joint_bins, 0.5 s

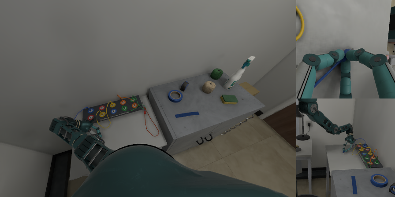R joints -48 44 44 -35 -103 -136, 392 253 22, -44 -49 -76, -90 30 32, 6, tips 0 -12 153, 9 5 151, -11 6 153. Torso joints 652. Base. Camera 102 -18 740, 59 -14 -79, -23 -97 0

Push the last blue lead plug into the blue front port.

128 125 145 126 116 120 0 128 131 126 125 127 126 132 125 124 128 128 128 128
